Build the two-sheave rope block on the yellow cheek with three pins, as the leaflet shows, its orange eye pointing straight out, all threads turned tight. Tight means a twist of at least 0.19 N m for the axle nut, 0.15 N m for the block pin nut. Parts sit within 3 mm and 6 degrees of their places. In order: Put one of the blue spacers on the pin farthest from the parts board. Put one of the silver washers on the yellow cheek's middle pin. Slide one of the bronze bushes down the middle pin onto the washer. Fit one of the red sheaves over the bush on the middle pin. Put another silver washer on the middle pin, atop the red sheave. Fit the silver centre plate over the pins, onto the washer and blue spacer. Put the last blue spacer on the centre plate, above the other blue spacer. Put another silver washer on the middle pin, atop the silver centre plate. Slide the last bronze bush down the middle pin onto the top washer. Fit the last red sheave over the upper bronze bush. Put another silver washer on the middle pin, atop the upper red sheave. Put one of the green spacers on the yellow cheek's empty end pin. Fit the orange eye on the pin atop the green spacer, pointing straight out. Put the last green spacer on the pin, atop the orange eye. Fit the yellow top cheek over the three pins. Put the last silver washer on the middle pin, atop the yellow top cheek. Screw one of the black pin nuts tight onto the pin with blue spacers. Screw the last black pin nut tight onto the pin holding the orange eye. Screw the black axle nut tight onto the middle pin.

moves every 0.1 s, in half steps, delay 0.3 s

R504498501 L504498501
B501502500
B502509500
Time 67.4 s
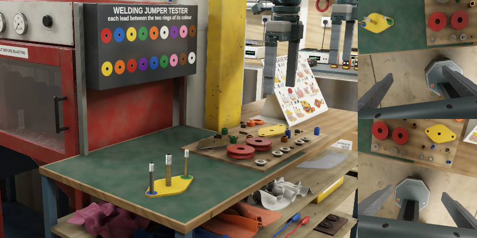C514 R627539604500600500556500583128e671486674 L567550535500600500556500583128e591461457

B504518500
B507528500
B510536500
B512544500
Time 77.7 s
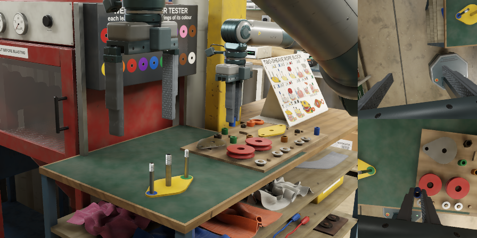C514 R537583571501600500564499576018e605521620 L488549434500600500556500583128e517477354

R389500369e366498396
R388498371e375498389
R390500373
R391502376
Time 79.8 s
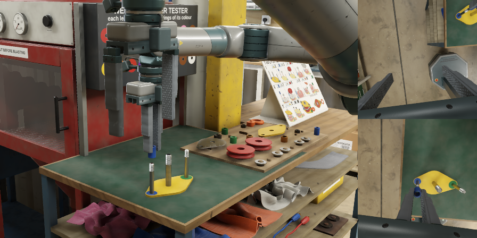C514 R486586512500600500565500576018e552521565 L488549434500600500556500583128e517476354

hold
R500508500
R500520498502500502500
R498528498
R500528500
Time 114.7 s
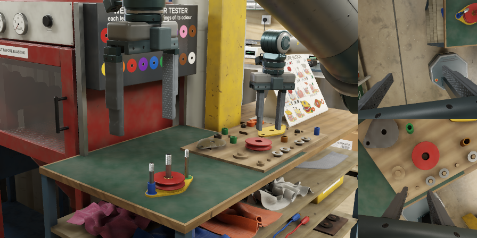C514 R574593585499600500598501521051e649528630 L489548434500600500556500583128e517476354

hold
hold
hold
hold
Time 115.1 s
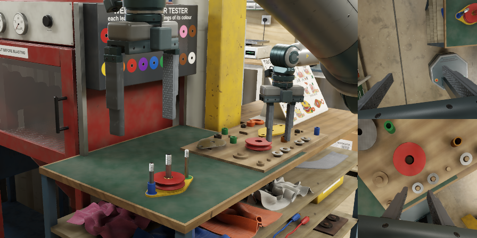C514 R580602589500600500598500520051e655531630 L488549434500600500556500583128e517477354

hold
hold
hold
R500500498
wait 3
R502510498
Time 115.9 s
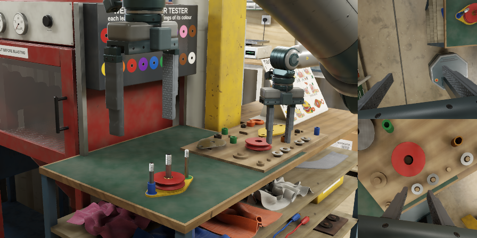C514 R580603589500600500598500520051e655531630 L488549434500600500556500583128e517477354

R503522496
R503534496
R503538496
R502538498
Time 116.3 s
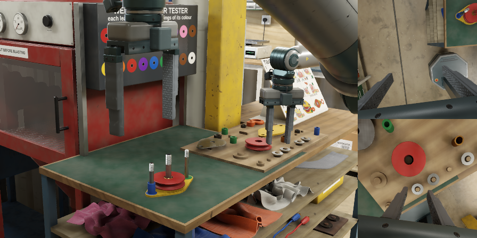C514 R580604589500600500598500520051e655532630 L488549434500600500556500583128e517477354

R502534498
R502522498
hold
hold
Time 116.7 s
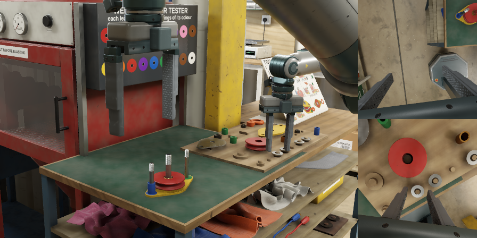C514 R580611589500600500598500520051e654535629 L488549434500600500556500583128e517477354

R502498498500500500475
hold
hold
hold
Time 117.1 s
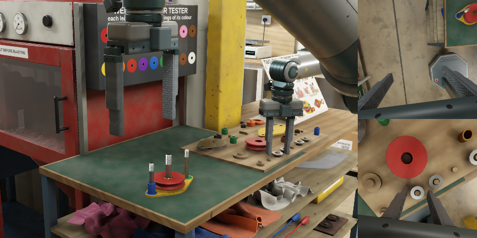C514 R580612588500600500598500520042e654536629 L489549434500600500556500583128e517477354

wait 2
R502482500
R500462498
R497428495
R488404488
R466392474e445452503
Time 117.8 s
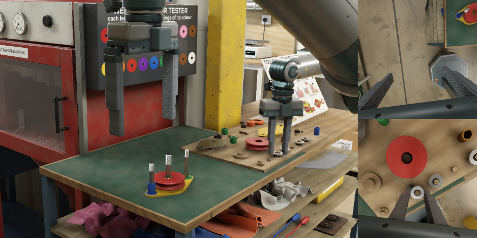C514 R580611588500600500598500520035e654535629 L488549434500600500556500583128e517477354

R443396456e411450501
R416414435e373456494
R394436419e345470483
R378460406e329480471
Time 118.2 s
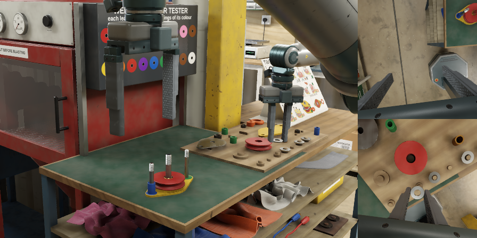C514 R577597586500600500598500520035e648528630 L489549434500600500556500583128e517477354

R369478400e321490457
R365488398e323494443
R364494395e331498434
R364498395e339498424
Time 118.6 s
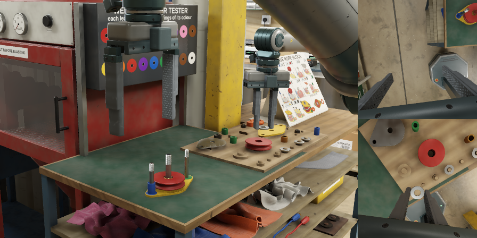C514 R560587574501600500598499520035e622524626 L488549434500600500556500583128e517477354

R362498395
R364500395
R363500397
R367500400
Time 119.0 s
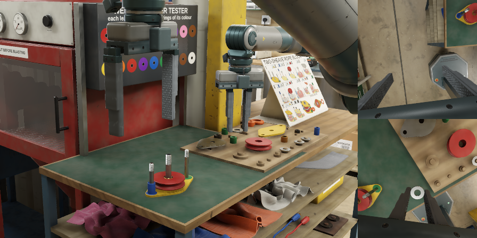C514 R538586557501600500598499520035e595523614 L488549434500600500556500583128e517477354

R371502403
R379506410
R390510418
R412516436
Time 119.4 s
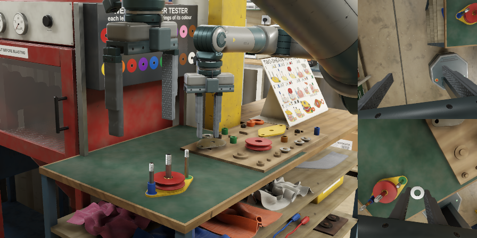C514 R516586541501600500598499520035e574523598 L488549434500600500556500583128e517477354

R435518454
R464514475
R484508489
hold
